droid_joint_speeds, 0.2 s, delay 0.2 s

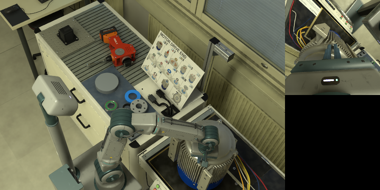R joints 17 7 -25 101 3 74 93, 387 -268 353, -1 0 -100, -71 70 0, 9. Torso joints 597. Base. Camera -273 -620 1798, 38 45 -81, 78 -63 2

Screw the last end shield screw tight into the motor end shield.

[0.35, -0.04, 0.39, 0.02, -0.06, -0.01, 1.96, 1.00, -0.002, 0.000, 0.000, 0.00]
